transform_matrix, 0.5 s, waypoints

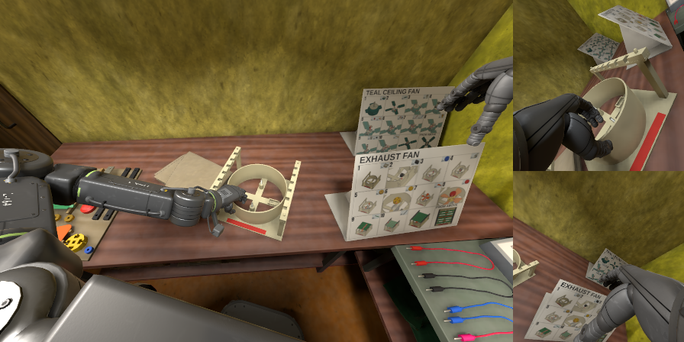R 458 -240 1251, 0 0 -100, 100 0 0, 81, tips 13 -10 103, 18 89 104, 3 90 105, -11 90 102, -24 88 86. L 403 151 906, 19 -9 -98, -87 45 -21, 30, tips 13 -18 104, 17 -61 105, 4 -61 105, -10 -61 102, -23 -63 92. Base. Head 14 49. Camera 129 19 1418, 64 16 -75, 24 -97 0
right matrix: 0.000 1.000 -0.003 0.458 1.000 0.000 0.000 -0.240 0.000 -0.003 -1.000 1.251; gripper: 0.081; thumb: 0.013 -0.010 0.103; index: 0.018 0.089 0.104; middle: 0.003 0.090 0.105; ring: -0.011 0.090 0.102; little: -0.024 0.088 0.086
left matrix: -0.460 -0.868 0.187 0.403 -0.888 0.450 -0.095 0.151 -0.002 -0.210 -0.978 0.906; gripper: 0.030; thumb: 0.013 -0.018 0.104; index: 0.017 -0.061 0.105; middle: 0.004 -0.061 0.105; ring: -0.010 -0.061 0.102; little: -0.023 -0.063 0.092
base: 0.000 0.000 0.000
head: 0.247 0.850

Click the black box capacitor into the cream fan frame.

right matrix: 0.000 1.000 -0.003 0.458 1.000 0.000 0.001 -0.240 0.001 -0.003 -1.000 1.251
left matrix: -0.460 -0.868 0.186 0.404 -0.888 0.451 -0.094 0.151 -0.002 -0.209 -0.978 0.962; thumb: 0.013 -0.019 0.104
